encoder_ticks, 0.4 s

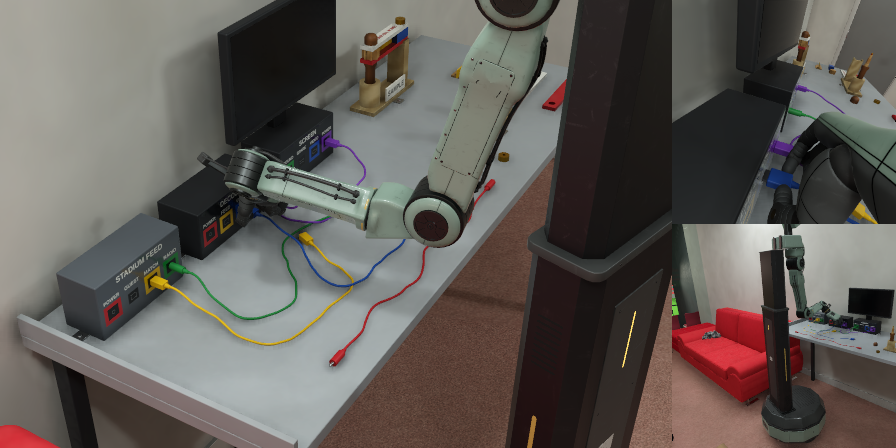R joints -25 8 89 -43 -87 110, 601 78 38, 38 4 -92, 19 -98 4, 6, tips 21 38 129, 24 72 131, 8 54 76, -14 51 68. Torso joints 720. Base. Camera -642 1056 1073, 60 -58 -56, -70 -72 0
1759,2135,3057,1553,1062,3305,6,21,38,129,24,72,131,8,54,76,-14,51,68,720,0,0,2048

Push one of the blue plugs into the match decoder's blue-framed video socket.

1760,2156,3033,1558,1050,3325,0,26,65,113,30,45,114,8,53,76,-14,51,67,720,0,0,2048
